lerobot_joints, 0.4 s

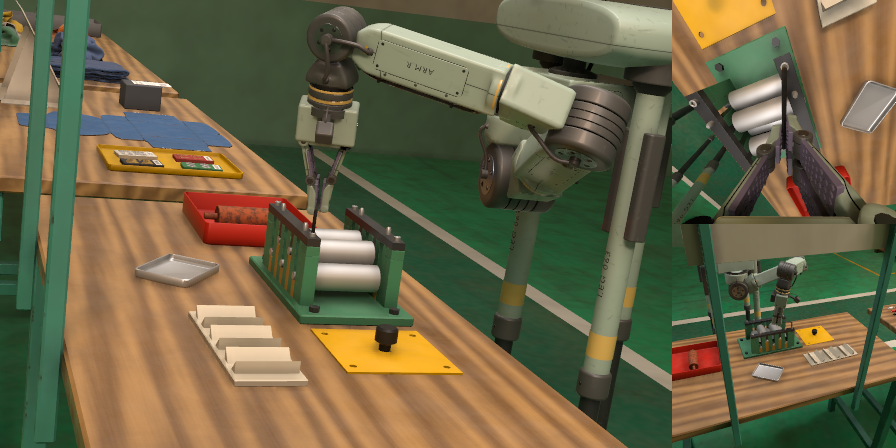R joints -77 109 71 110 55 98 -106, 608 82 151, -8 -16 -98, 91 -42 -1, 3. Torso joints 618. Base. Camera 1219 1562 474, -39 -90 -22, -92 37 13
{"j1.pos": -76.7, "j2.pos": 109.5, "j3.pos": 71.1, "j4.pos": 110.4, "j5.pos": 54.6, "j6.pos": 97.6, "j7.pos": -106.1, "grip.pos": 3, "t1.pos": 617.9, "forward.pos": 0.0, "left.pos": 0.0, "turn_left.pos": 0.0}

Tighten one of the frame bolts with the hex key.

{"j1.pos": -76.7, "j2.pos": 109.0, "j3.pos": 70.9, "j4.pos": 110.2, "j5.pos": 54.4, "j6.pos": 98.6, "j7.pos": -104.2, "grip.pos": 0, "t1.pos": 617.9, "forward.pos": 0.1, "left.pos": 0.1, "turn_left.pos": 0.0}
